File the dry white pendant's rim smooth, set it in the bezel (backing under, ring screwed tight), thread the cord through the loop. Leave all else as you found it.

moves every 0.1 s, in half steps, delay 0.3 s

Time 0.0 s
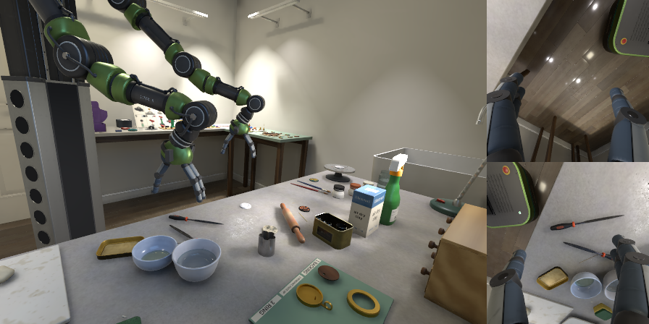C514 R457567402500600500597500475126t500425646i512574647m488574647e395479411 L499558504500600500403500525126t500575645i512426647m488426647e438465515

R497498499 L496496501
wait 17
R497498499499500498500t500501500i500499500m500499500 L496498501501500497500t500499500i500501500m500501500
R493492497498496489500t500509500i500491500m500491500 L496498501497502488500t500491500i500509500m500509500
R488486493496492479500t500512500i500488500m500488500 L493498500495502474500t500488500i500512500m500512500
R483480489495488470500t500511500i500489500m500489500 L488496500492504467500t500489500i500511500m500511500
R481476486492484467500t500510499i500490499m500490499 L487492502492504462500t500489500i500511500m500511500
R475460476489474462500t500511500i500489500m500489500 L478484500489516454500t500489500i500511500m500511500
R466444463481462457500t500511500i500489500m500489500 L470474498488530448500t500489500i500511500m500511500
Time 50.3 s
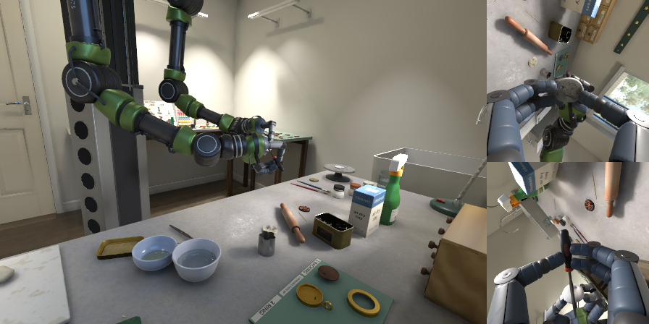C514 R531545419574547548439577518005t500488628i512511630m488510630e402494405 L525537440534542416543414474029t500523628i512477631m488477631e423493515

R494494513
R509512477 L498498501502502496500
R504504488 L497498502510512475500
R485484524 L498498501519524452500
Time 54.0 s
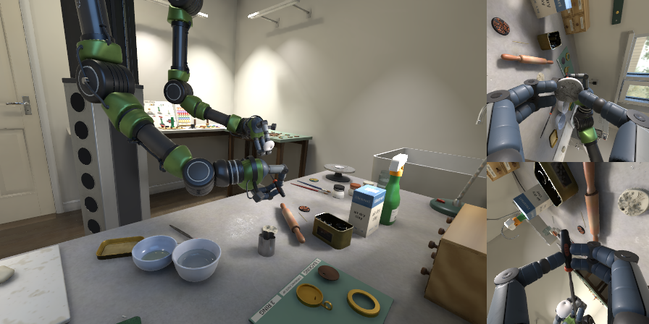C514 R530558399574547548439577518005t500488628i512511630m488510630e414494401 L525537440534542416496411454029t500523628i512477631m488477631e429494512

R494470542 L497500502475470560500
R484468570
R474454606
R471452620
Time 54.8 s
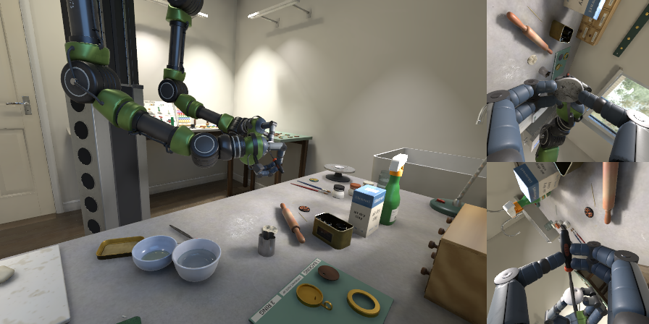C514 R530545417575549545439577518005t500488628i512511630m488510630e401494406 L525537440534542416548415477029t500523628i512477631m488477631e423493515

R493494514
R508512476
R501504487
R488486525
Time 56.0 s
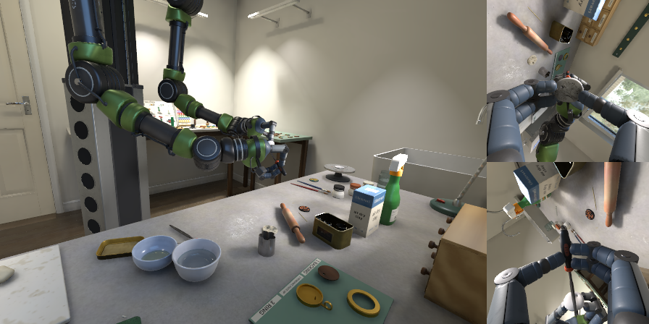C514 R533549411575548545440578518005t500488628i512511630m488510630e406494405 L525537440534542416548415477029t500523628i512477631m488477631e423493515

hold
R497502499498500501500
hold
hold
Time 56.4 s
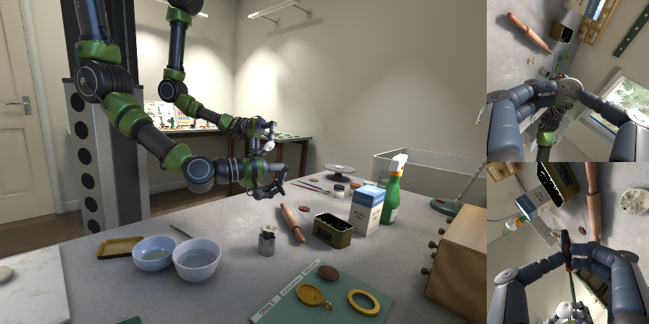C514 R530558399575548545440578518005t500488628i512511630m488510630e412494402 L525537440534542416548415477029t500523628i512477631m488477631e422493515

R512470518
R522442541
R513430568
R496436591502500499500
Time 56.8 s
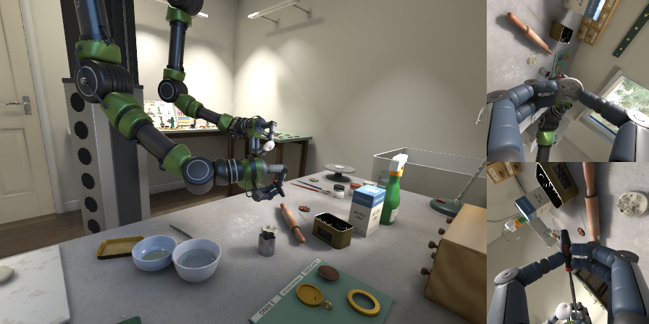C514 R530559399575549545439577518005t500488628i512511630m488510630e413494402 L525537440534542416548415477029t500523628i512477631m488477631e422493515

R476442616
R470448622
R491480563
R513512494
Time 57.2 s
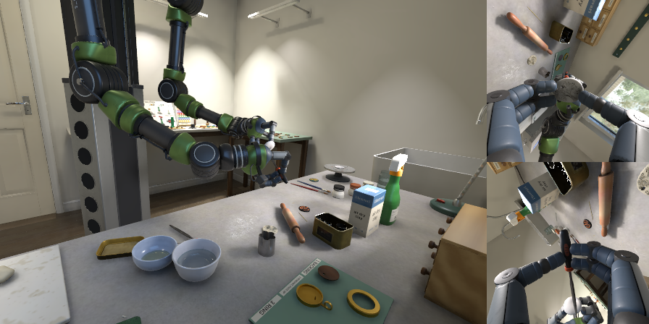C514 R532550407575549545439577518005t500488628i512511630m488510630e407494405 L525537440534542416548415477029t500523628i512477631m488477631e422493515

R509506492
R490486525
R493492514
R506512477
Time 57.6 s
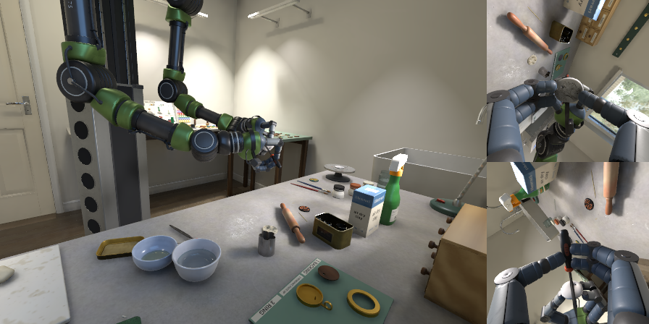C514 R530545420575548545439577518005t500488628i512511630m488510630e401494406 L525536440534542416548415477029t500523628i512477631m488477631e423493515

R503504486
R488486525
R494494513
R509512477
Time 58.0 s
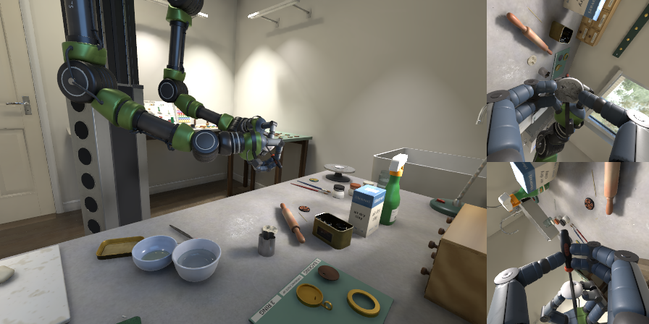C514 R531545420575548545439577518005t500488628i512511630m488510630e401494405 L525537440534542416548415477029t500523628i512477631m488477631e423493515

R504504488 L496498501
R488486525
R493494514
R512518463
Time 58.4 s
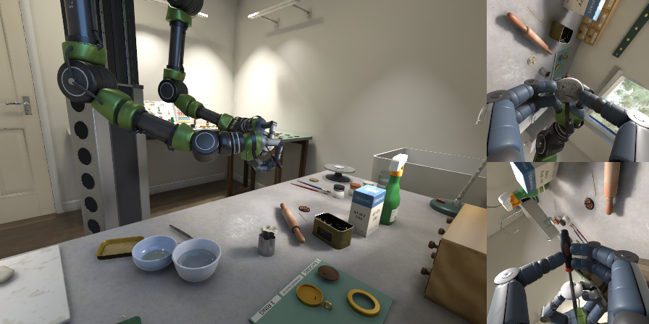C514 R531545420575548545439577518005t500488628i512511630m488510630e401494406 L525537440534542416548415477029t500523628i512477631m488477631e423493515

R525534414
R519542394
R496556395
R476570406
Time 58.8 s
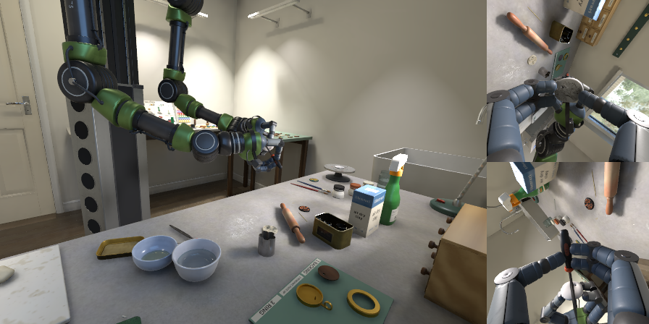C514 R531545420575548545439577518005t500488628i512511630m488510630e401494405 L525537440534542416548415477029t500523628i512477631m488477631e422493515

R472558435
hold
hold
R497502499
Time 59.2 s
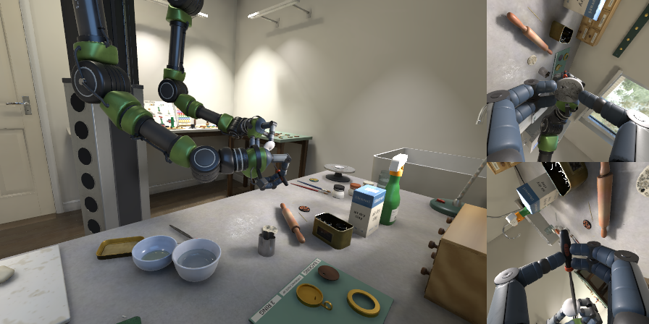C514 R532554403575548546439577518005t500488628i512511630m488510630e410494403 L525537440534542416548415477029t500523628i512477631m488477631e422493515

hold
hold
hold
R510470519 L498498501491488523500
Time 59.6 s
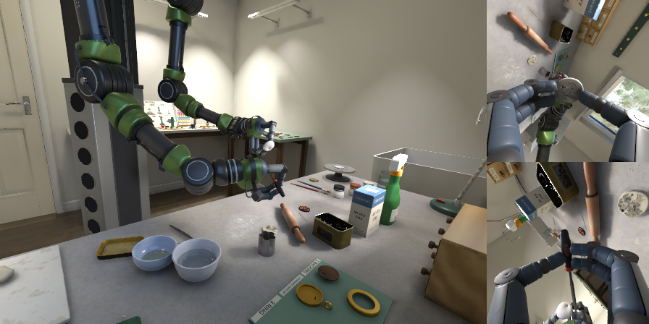C514 R530558399575548545439577518005t500488628i512511630m488510630e413494402 L525537440534542416548415477029t500523628i512477631m488477631e422493515

R523444535 L498498501480476546500
R523442538 L498498501472468566500
R513458530 L496498501471466569500
R494472542 L497498499479474552500
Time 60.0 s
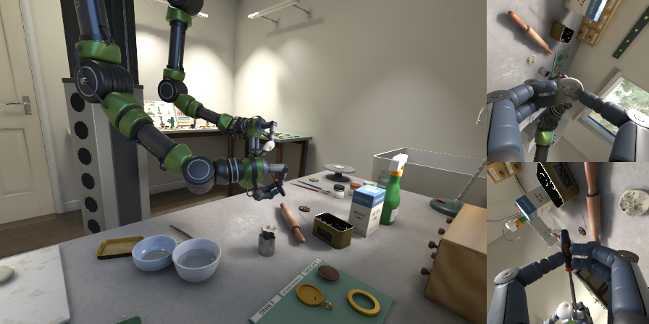C514 R531557400575548545439577518005t500488628i512511630m488510630e412494402 L525537440534542416553418480029t500523628i512477631m488477631e422493516

R483468569 L496500501
R474456606
R471452620 L498498501499498503500
R491480563 L498498501
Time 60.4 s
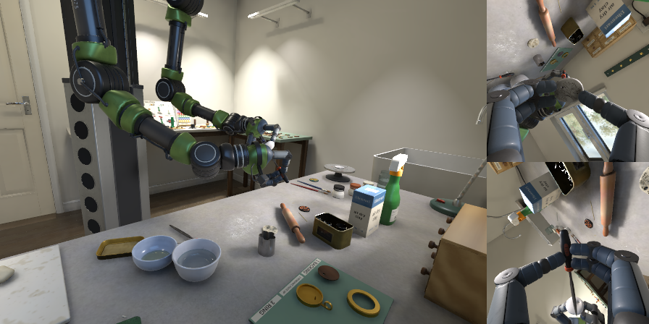C514 R533550406575548545439577518005t500488628i512511630m488510630e409494404 L525537440534542416580439502029t500523628i512477631m488477631e419492519

R511510495
R506506491
R489486524
R493494514
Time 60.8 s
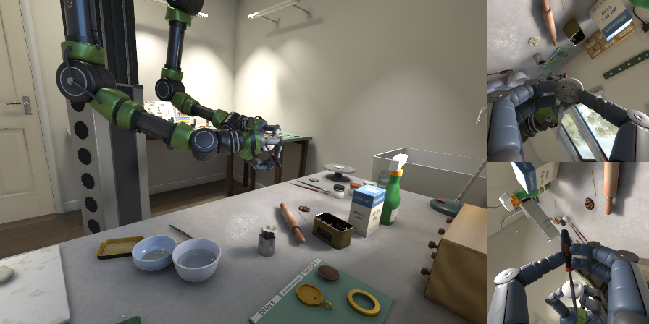C514 R530544421575548545439577518005t500488628i512511630m488510630e399494406 L525536440534542416581442504029t500523628i512477631m488477631e418492519

R509512477
R504504488
R488486525
R493494514
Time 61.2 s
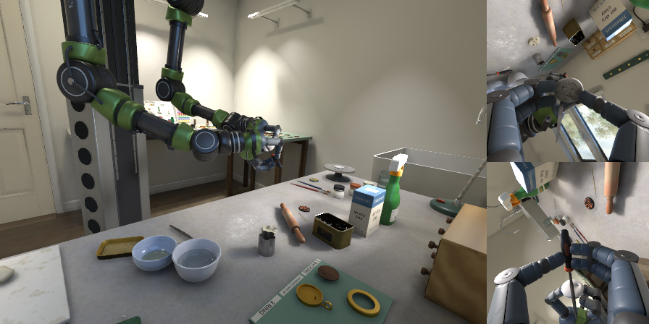C514 R530545421575548545439577518005t500488628i512511630m488510630e399494406 L525537440534543416581442503029t500523628i512477631m488477631e418492519

R512516463
R525534414
R521542393
R497558397
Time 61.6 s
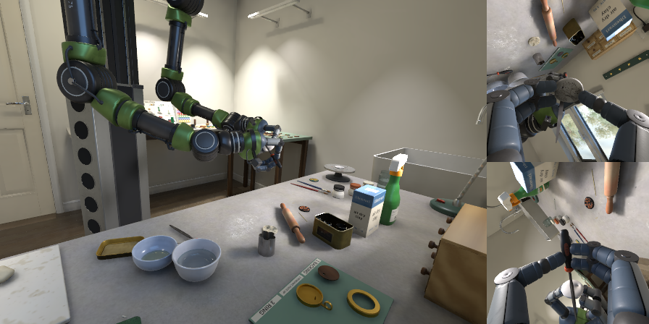C514 R530545421575548545439577518005t500488628i512511630m488510630e400494406 L525537440534543416581442503029t500523628i512477631m488477631e418492519

R476570406t500509494m500492495
R470560436
R480534465
hold
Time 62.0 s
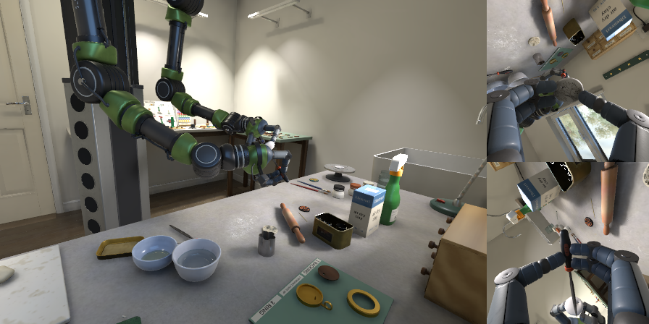C514 R533552405575548546439577518005t500488628i512511630m488510630e409494404 L525537440534543416581442503029t500523628i512477631m488477631e418492519

hold
hold
hold
hold
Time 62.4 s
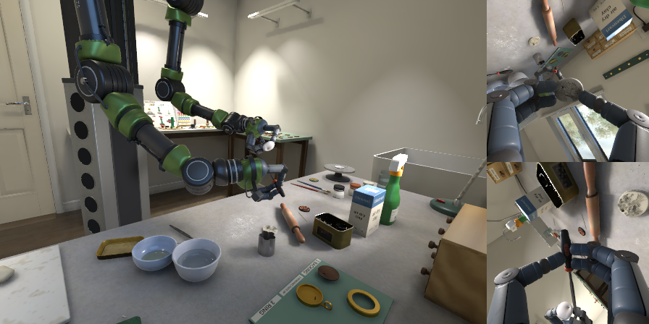C514 R530558399575548546439577518005t500488628i512511630m488510630e413494402 L525537440534543416581442503029t500523628i512477631m488477631e418492519

R484480475 L492514498509520489500
R468460447 L485530495519540478500
R454444423 L478548495528560470500
R452440416 L472556494532568469500
R461454437 L471558495534570468500
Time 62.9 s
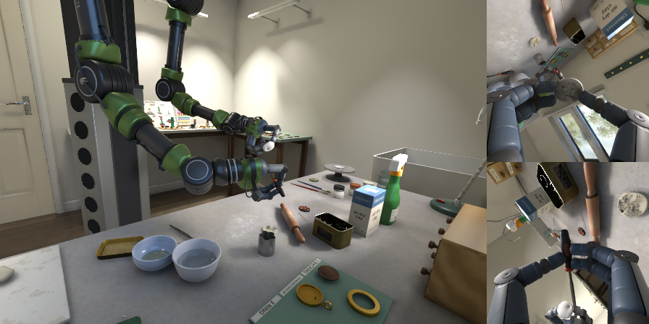C514 R529557397575548545439577518005t500488628i512511630m488510630e412494402 L525537440532543416579439499029t500523628i512477631m488477631e418492519

L472558494534570468500
L472558494534572468500
L472556494534572468500
L472554494536572467500
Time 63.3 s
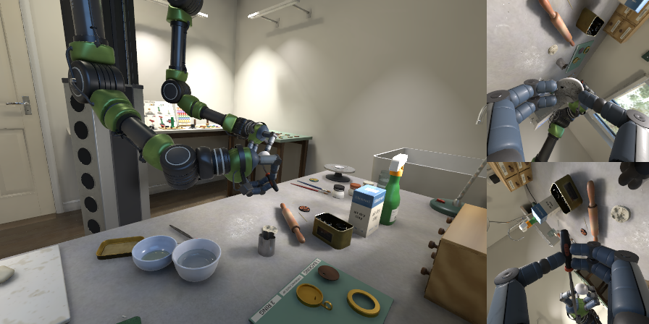C514 R522549385575548545439577518005t500488628i512511630m488510630e406494404 L520546439510554417560430462029t500523628i512477631m488477631e427493514

L473554492535570465500
L473554492535570465500
L473554492533570466500
L475554490533570466500
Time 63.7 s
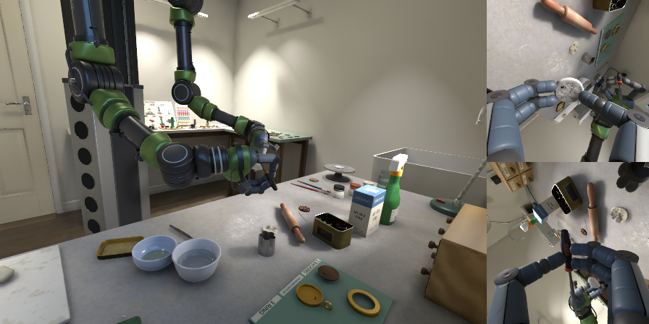C514 R522548384575548545439577518005t500488628i512511630m488510630e406494404 L516556438491569428526432431029t500523628i512477631m488477631e439494510

L477554491533572466500
L480556492533570466500
L484558494533570466500
L487560494533570466500
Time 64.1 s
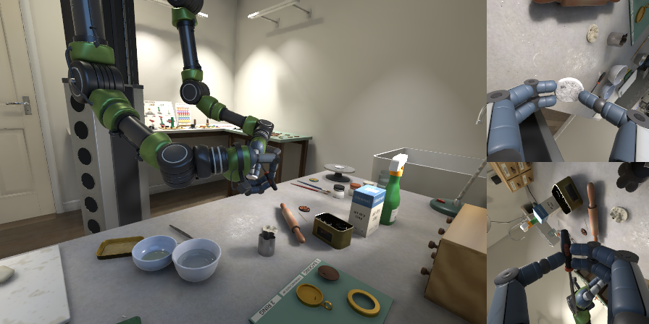C514 R522548384575548545439577518005t500488628i512511630m488510630e406494404 L511565437481584448484446418029t500523628i512477631m488477631e449493507

L489560495535570465500
L492562496535570465500
L492562496533570466500
L495558496530562469500
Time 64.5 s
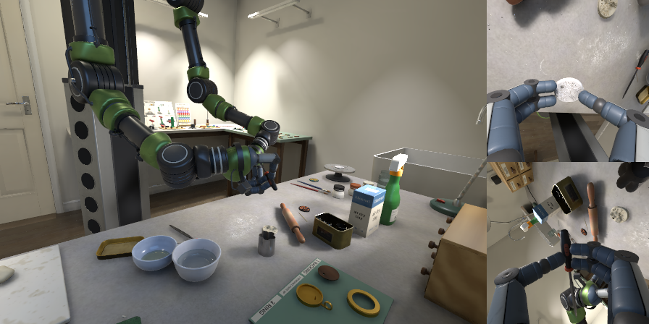C514 R522548384575548545439577518005t500488628i512511630m488510630e406494404 L509576436483595472444467424029t500523628i512477631m488477631e458492501

L495554496524552475500
L494544499517534482500
R498498501 L496532501509518492500
Rt500508495i500491494 L497518502
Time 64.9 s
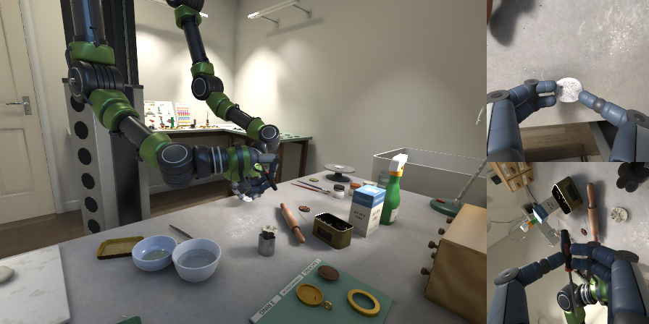C514 R522548384575548545439577518005t500488628i512511630m488510630e406494404 L508586436495600494415493447029t500523628i512477631m488477631e464489492

Lt500491496i500507498m500509496
Lt500496498i500503499m500503498
Lt500501500i500499500m500499500
Lt500502500i500498500m500498500
